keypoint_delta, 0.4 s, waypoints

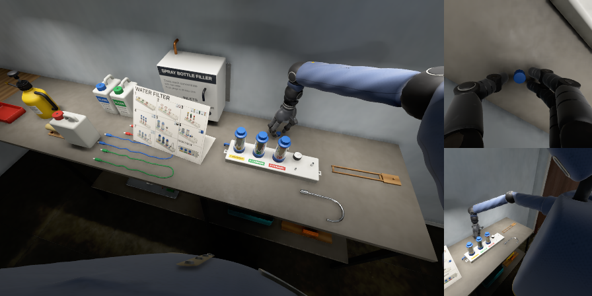R 320 800 722, 0 100 0, -95 0 -31, 38, tips 0 -31 177, 15 29 178, -15 30 178. Base. Camera 830, 0 80 60, 100 0 0

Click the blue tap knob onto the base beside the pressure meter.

R500503499496499499506499503t500504500i500496500m500496500 B500500500
